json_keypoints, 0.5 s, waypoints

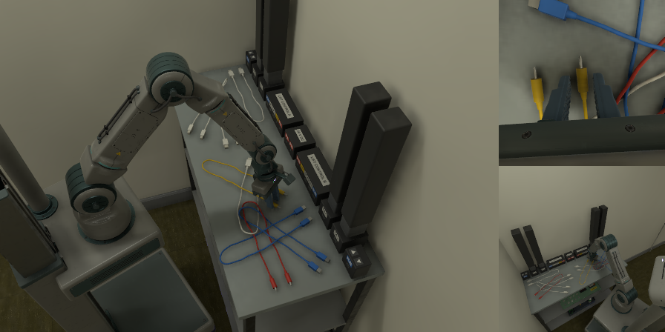R 515 -210 23, 8 -21 -97, -94 -35 0, 24. Base. Camera -1 -788 1168, 37 50 -78, 81 -59 0
{"arm": {"points": [506.2, -184.7, 139.9, 536.2, -202.3, 22.9, 494.5, -217.7, 23.0]}, "base": [0.0, 0.0, 0.000]}

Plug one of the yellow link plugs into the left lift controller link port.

{"arm": {"points": [506.0, -184.7, 135.4, 524.8, -206.5, 18.5, 505.7, -213.6, 18.5]}, "base": [0.1, 0.0, 0.000]}
